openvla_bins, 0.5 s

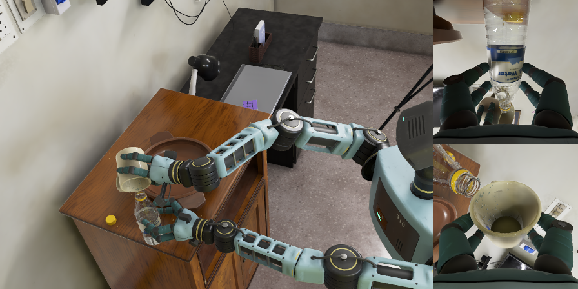R -218 64 1246, -86 -3 52, -47 -35 -81, 68, tips 19 -42 131, 19 43 131, -19 42 131, -19 -42 131. L -178 203 1322, -92 -17 35, -37 69 -62, 49, tips 19 32 131, 19 -33 131, -19 -33 131, -19 33 131. Camera 2122, -10 -70 -71

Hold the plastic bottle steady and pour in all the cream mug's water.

125 111 150 70 144 125 123 128 128 128 128 128 128 128 128 128 128 128 128 128 128 128 128 128 128 78 128 128 128 128 128 128 128 128 128 128 128 128
